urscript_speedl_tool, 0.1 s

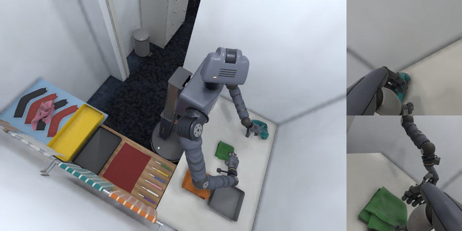R 579 1207 148, 15 93 34, 36 -37 86, 56, tips 15 12 125, 21 82 126, 4 82 125, -12 82 122, -28 85 109. L 828 1198 351, 25 97 -6, -94 26 21, 28, tips 15 -25 125, 21 -69 125, 4 -68 125, -12 -68 122, -27 -71 109. Base. Camera 2085, 11 92 38, 99 -12 0

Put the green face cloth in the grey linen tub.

speedl(in_tool([-0.001, -0.001, 0.045, 0.16, -0.04, -0.01]), a=5) # right
rq_move(100) # right
set_thumb([0.000, 0.000, 0.000]) # right
set_index([0.000, 0.000, 0.000]) # right
set_middle([0.000, 0.000, 0.000]) # right
set_ring([0.000, 0.000, 0.000]) # right
set_little([0.000, 0.000, 0.000]) # right
speedl(in_tool([0.000, 0.000, 0.000, 0.00, 0.00, 0.00]), a=5) # left
rq_move(180) # left
set_thumb([0.000, 0.000, 0.000]) # left
set_index([0.000, 0.000, 0.000]) # left
set_middle([0.000, 0.000, 0.000]) # left
set_ring([0.000, 0.000, 0.000]) # left
set_little([0.000, 0.000, 0.000]) # left
set_base([0.000, 0.000, 0.00])
